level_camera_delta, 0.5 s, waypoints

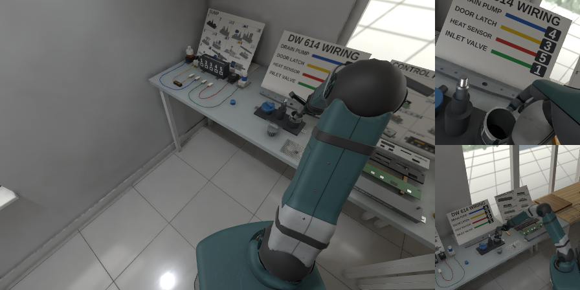R 370 587 637, -22 94 26, 75 0 66, 33, tips 15 14 124, 15 79 126, 7 45 62. Base. Camera 657, 0 78 62, 100 0 0

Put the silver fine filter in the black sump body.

R500505500500500500510t500492500i500508500m500500502 B500500500
